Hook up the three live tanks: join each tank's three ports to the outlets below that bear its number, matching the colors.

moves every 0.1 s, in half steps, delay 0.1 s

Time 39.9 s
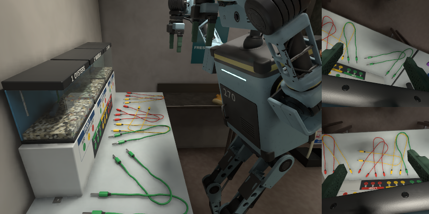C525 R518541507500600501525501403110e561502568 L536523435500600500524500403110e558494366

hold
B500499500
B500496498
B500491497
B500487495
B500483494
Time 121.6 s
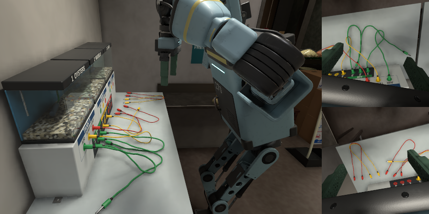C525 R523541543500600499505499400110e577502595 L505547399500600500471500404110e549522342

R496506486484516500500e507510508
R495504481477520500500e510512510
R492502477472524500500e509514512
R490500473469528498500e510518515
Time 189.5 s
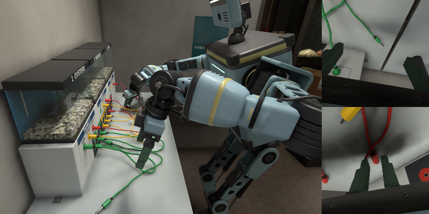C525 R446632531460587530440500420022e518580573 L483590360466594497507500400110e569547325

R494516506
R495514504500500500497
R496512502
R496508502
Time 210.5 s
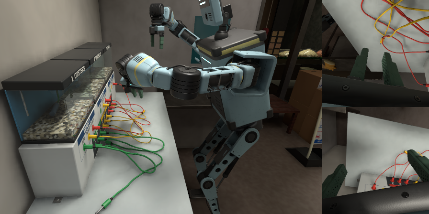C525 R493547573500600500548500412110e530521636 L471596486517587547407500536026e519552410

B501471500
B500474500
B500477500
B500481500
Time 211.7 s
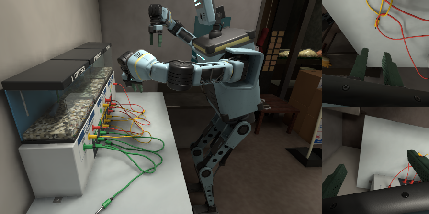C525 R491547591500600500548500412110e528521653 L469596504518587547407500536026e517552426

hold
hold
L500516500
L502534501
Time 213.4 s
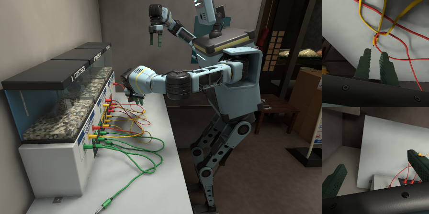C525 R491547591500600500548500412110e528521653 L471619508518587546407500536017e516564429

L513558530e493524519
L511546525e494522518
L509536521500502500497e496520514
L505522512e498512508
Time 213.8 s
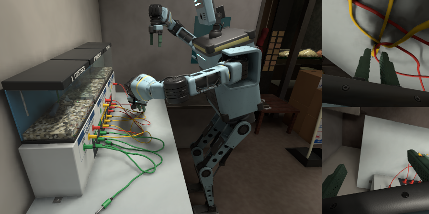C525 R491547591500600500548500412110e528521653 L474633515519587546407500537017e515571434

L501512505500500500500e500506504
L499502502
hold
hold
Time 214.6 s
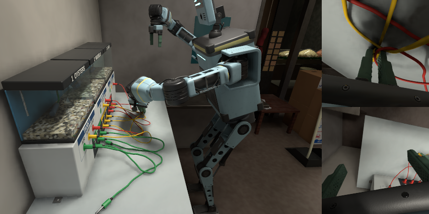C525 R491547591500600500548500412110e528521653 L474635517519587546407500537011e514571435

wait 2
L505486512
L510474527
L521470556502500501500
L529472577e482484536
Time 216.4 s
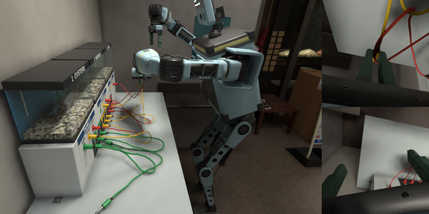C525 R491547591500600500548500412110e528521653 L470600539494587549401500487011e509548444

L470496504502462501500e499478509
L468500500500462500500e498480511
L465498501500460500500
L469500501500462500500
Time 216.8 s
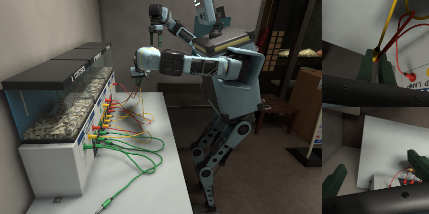C525 R491547591500600500548500412110e528521653 L464599540482587546407500462011e509545445

L468496500499462502500
L469498501499462502500
L469500501500460500500
L470498499500460500500e496482528
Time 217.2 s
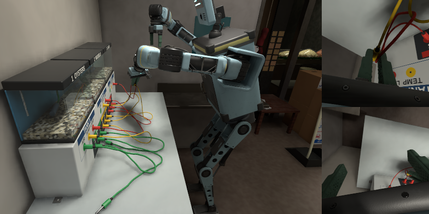C525 R491547591500600500548500412110e528521653 L457599540467587538425500434011e508541450

L470498499500462500500e496480530
L470498499500462500500
L470498499500462500500
L472500500499460502500
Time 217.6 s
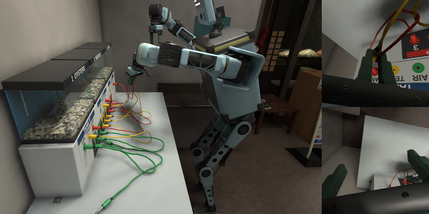C525 R491547591500600500548500412110e528521653 L451598540459587529444501417011e508539455

L472498500499462502500
L472498500500462500500
L471498497500462500500
L473500498500462500500e497496545
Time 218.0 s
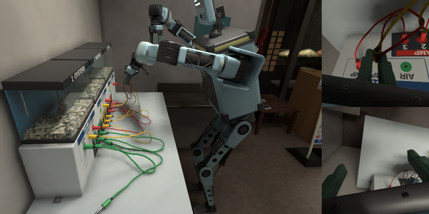C525 R491547591500600500548500412110e528521653 L444598540452587513474500404011e506538465

L475500499500462500500e499492550
L475500499499464502500e499502546
L473510498499470502500e497512545
L473524498500476500500e498520540
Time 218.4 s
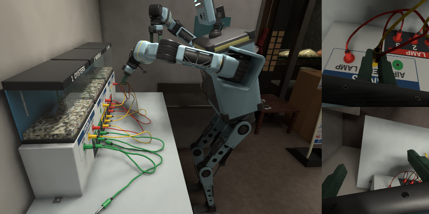C525 R491547591500600500548500412110e528521653 L439599540450587502498500400011e506537473

L476532498500486500500e497526529
L480534498500494500500
L488520500
L497508501
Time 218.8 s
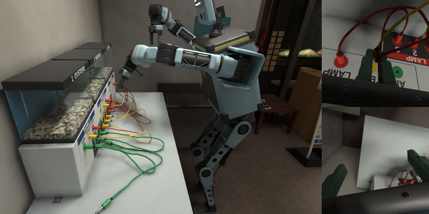C525 R491547591500600500548500412110e528521653 L434605540451587497507500400011e506543479

hold
hold
L494494499
L487490499
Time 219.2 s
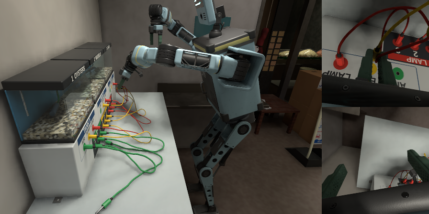C525 R491547591500600500548500412110e528521653 L434605540450587497507500400011e506543480

L484490500
L484494500
L484496500
L484498500
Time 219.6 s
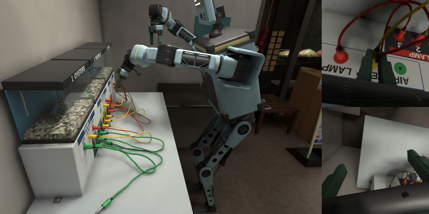C525 R491547591500600500548500412110e528521653 L430604540451587497507500400011e506544482

L484500500499500502500
L480502498
L479502497
L476502498
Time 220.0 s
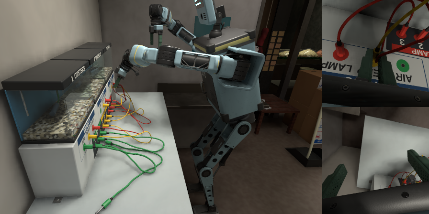C525 R492547591500600500548500412110e528521653 L428603540451587496507500400011e506546484

L470502496
L467502497
L471502497
L474502497
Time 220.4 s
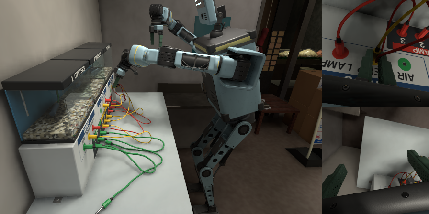C525 R493546591500600500548500412110e528521653 L427603540453588496507499400011e507548488

L486502496
L498502499
L501502498
hold
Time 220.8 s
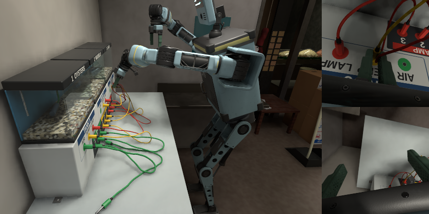C525 R491547591500600500548500412110e528521653 L427603539451587496507500400011e506547486

hold
hold
L500500500500498500516
hold
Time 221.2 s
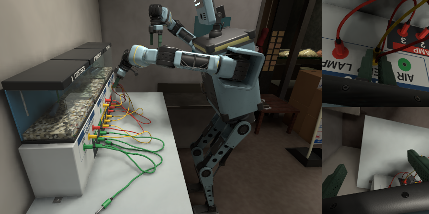C525 R491547591500600500548500412110e528521653 L427603539450587497507500400012e506547485

L500500500500500500500
hold
L500498500
L504488500
L511478502
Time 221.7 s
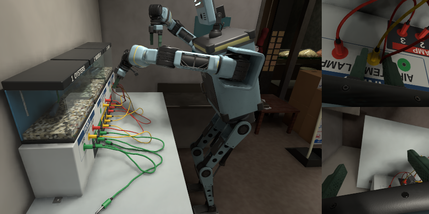C525 R491547591500600500548500412110e528521653 L427603539450587496507500400027e506546484

L517470503e502470489
L520466502
L524458502
L527452502
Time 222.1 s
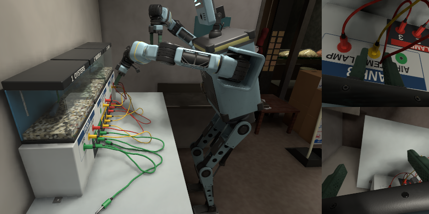C525 R491547591500600500548500412110e528521653 L430597540450587496507500400027e506541482

L525454501
L521464500
L511482502
L503494502
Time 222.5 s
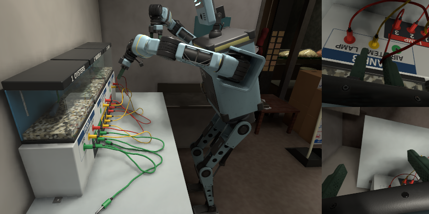C525 R491547591500600500548500412110e528521653 L435588540450587496507500400027e507535479

hold
hold
hold
hold
L504502498501500494500
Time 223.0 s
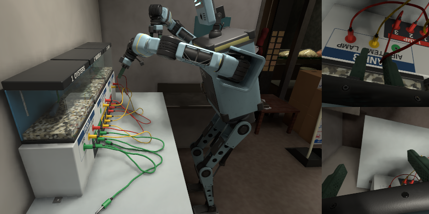C525 R491547591500600500548500412110e528521653 L436587540450587496507500400027e507534479

L507502495502500489503
L509502492501500487500
L515502490501500482500
L515504490501500482500
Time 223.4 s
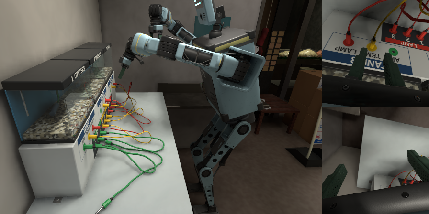C525 R491547591500600500548500412110e528521653 L438588539458591497507500400030e507535478

L512504491501500482500
L514504492501500482500
L516502493501500482504
L514502492501500482500e500500507
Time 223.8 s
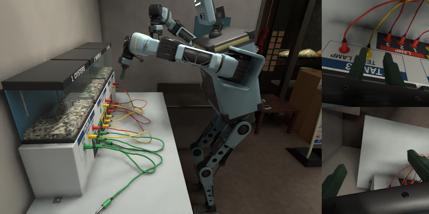C525 R491547591500600500548500412110e528521653 L441588537470596498507500400030e507536478

L514502492501500482500
L514500492501500482500
L515502490501500482503
L515502490501500482500
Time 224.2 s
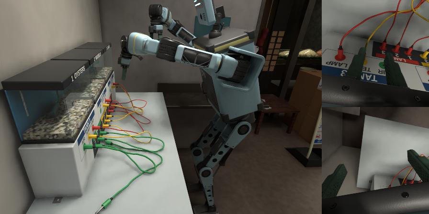C525 R491547591500600500548500412110e528521653 L444589535484599499507500400037e507537480

L514502492501500482500
L514502492501498482500
L514502492501498482503
L514496492502500485500
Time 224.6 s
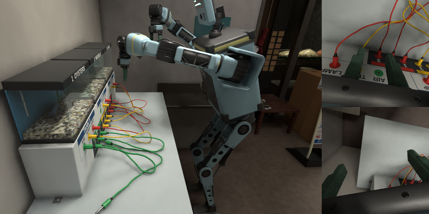C525 R491547591500600500548500412110e528521653 L447589533497600500507500400040e507539482

L512490491501500487500
L510484487
L509478489
L506474490500500500500
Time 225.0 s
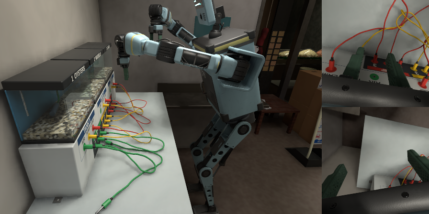C525 R491547591500600500548500412110e528521653 L449587531505600500507500400040e507539483

L505476491
L503486495
hold
hold
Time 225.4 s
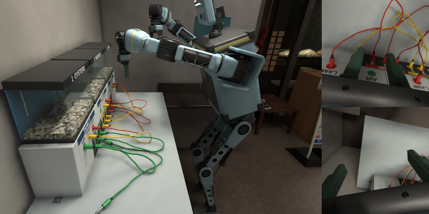C525 R491547591500600500548500412110e528521653 L450582529505600500507500400040e507537480

hold
L500502484501502503500
L504506465499502506495e502490441
L506510437498502511500e501488410
L510514418500504516491e509486385
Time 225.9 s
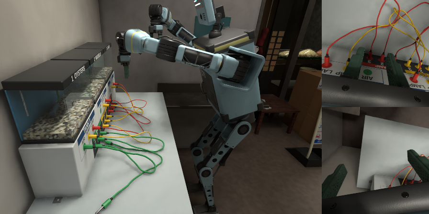C525 R491547592500600500548500412110e528521653 L451583522500600499506499400035e507535469

L511518405501504519500
L511516400499504518496
L513516401499506518500
L513516401501506519496e541502392
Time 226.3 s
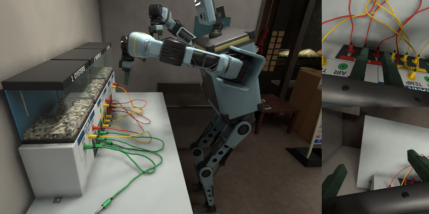C525 R491547591500600500548500412110e528521653 L453587503487599499503500400026e510534448

L513516401501506519500e546504400
L511516400501504519495e551508407
L511518400500504521500
L510516399500506521496
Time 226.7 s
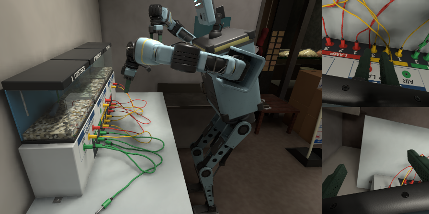C525 R491547591500600500548500412110e528521653 L455590481472596501499501400017e520536426

L509522401501506519500
L506524402501506519496
L503528403500506521500e571524437
L499530402500506521500
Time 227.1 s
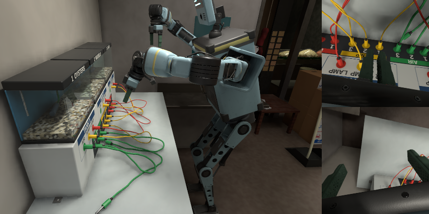C525 R491547591500600500548500412110e528521653 L456595459458591503494500400009e535542408

L496532410501506522500
L494540414502506520500
L489552431502504517500
L483558453500502512492
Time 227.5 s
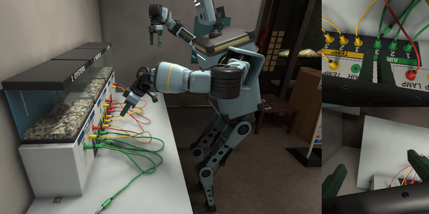C525 R491547591500600500548500412110e528521653 L455603440444583506490500400009e550548397

L483552477500500507500
L486538488500500504500
L494520494
hold
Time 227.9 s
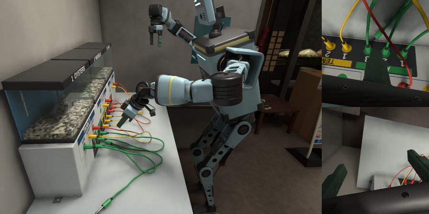C525 R491547591500600500548500412110e528521653 L452613435440580506489500401000e552554395

hold
hold
L495512501501500503500
L488524500501502505500e491504504
L484538500500502507500
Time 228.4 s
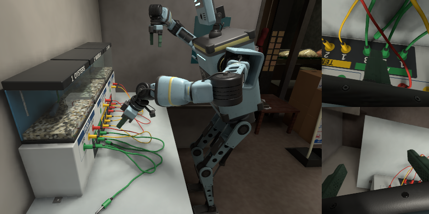C525 R491547591500600500548500412110e528521653 L451614435440579507489500401000e552554396

L479544500501502510500
L479544500501504510500
L481536496
L484530495501502503500
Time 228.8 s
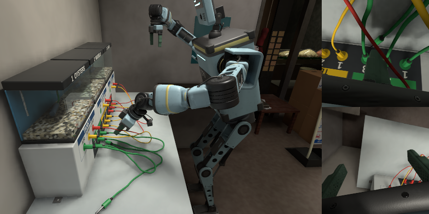C525 R491547591500600500548500412110e528521653 L447624435435575509487500401000e548559397

L486526496499500502514
L487524495
L489518496500500500524
L493512496
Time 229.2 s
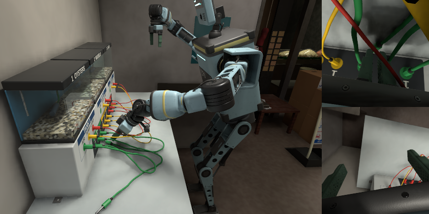C525 R491547591500600500548500412110e528521653 L444629434434575509487500401021e545561399

hold
hold
hold
L491512495
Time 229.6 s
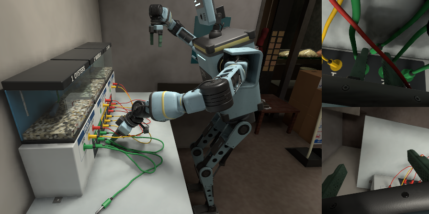C525 R492547592500600500548500412110e528521653 L443630434434574509486500401027e545561399

L484518495
L480522495
L479524497500500500497
L480524498
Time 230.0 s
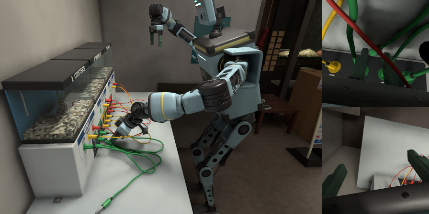C525 R492547592500600500548500412110e528521653 L442632434434574509487500401027e544562400

L483520497501500498477
hold
hold
hold
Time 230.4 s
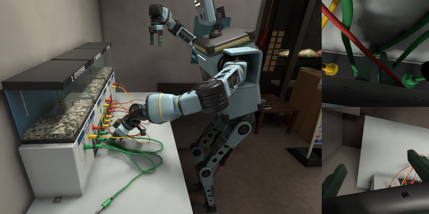C525 R492547592500600500548500412110e528521653 L440633434433574508487500401013e542563401

hold
hold
L498504499500500500511
L503498499
L502496497500502500500e504490498
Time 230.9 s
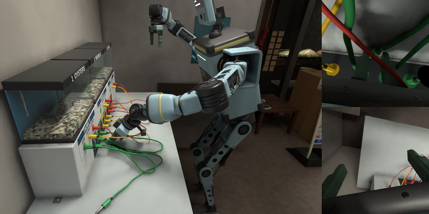C525 R492547592500600500548500412110e528521653 L440633435433574509486499401023e542563401

L500498496502506501500
L500500496502508501500
L500500496501508503500
L500502496501510503500
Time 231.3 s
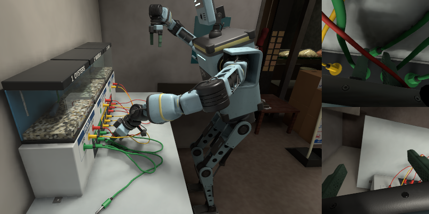C525 R492547592500600500548500412110e528521653 L441633435433573512482500402023e543562401

L500502496501510503503
L500502496501510503503
L500502496502510501500
L499502497502510501500
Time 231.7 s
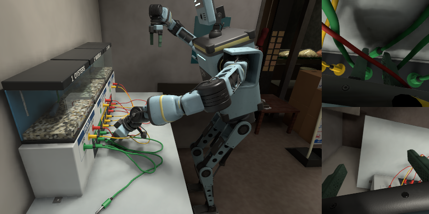C525 R492547592500600500548500412110e528521653 L441633435432571518474500403025e544561400

L499502497502510501500
L499502497501510503500
L498502496501510503500
L498502496502508501500
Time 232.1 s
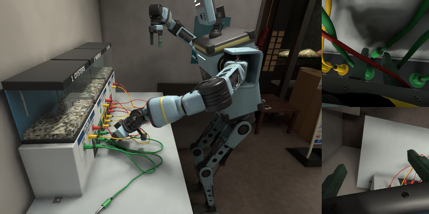C525 R492547592500600500548500412110e528521653 L441633435433570523468500405026e544561400

L498502499502508501500
hold
hold
hold
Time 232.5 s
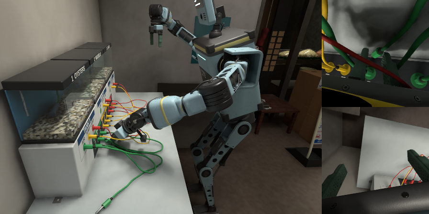C525 R492547592500600500548500412110e528521653 L441633435433569526464500407026e545561400

L493506500500502500497
L492510502500502500496
L492510507
L492508507
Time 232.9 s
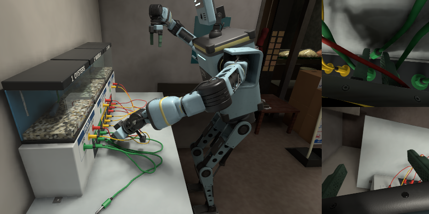C525 R492547591500600500548500412110e528521653 L440634436433569526463500407021e543562400

L495506504
hold
hold
L499502502501500498479
hold
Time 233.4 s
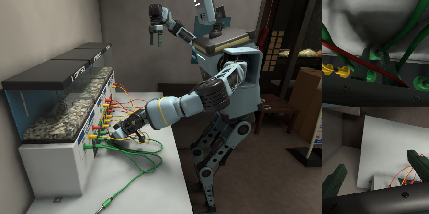C525 R492547591500600500548500412110e528521653 L440634436433569526463500407021e543562401

hold
hold
hold
hold
